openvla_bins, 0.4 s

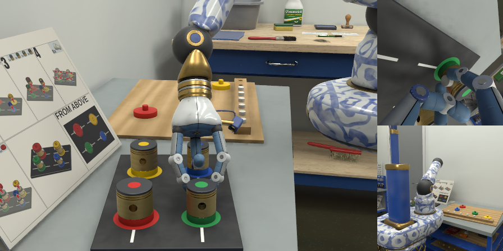R 18 99 764, 4 97 -25, 5 -25 -97, 27, tips 0 29 102, 16 10 148, -14 9 148. Base. Camera 399, 0 -94 -34

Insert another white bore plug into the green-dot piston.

128 128 127 127 128 128 51 128 128 128 135 129 129 121 130 130 128 128 128
